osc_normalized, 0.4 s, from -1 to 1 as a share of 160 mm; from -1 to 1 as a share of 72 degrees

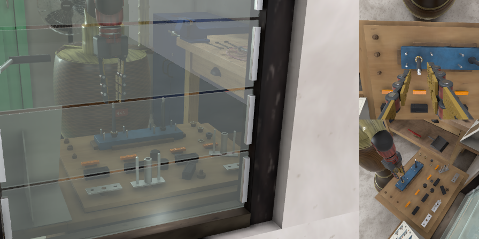R 469 -118 171, 4 1 -100, 0 100 1, 31. Base. Camera 1772 -566 596, -83 43 -34, 45 89 2

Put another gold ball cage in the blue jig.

[0.017, 0.398, 0.283, 0.001, 0.002, 0.000, 0.53, 0.000, 0.000, 0.000]
